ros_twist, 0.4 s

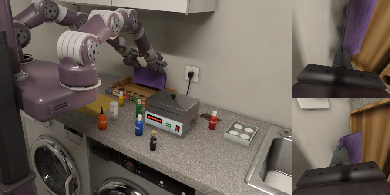R 749 -80 163, 75 -1 -67, -67 0 -75, 4. L 748 89 161, 75 1 -67, -67 1 -75, 4. Base. Camera -429 -779 579, 76 51 -40, 57 -82 5

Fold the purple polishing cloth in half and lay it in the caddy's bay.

right_twist: {linear: {x: 0.047, y: 0.001, z: -0.033}, angular: {x: 0.01, y: -0.06, z: 0.00}}
right_gripper: {position: 0.000}
left_twist: {linear: {x: 0.047, y: 0.000, z: -0.031}, angular: {x: -0.01, y: -0.06, z: 0.00}}
left_gripper: {position: 0.000}
cmd_vel: {linear: {x: 0.000, y: 0.000}, angular: {z: 0.000}}
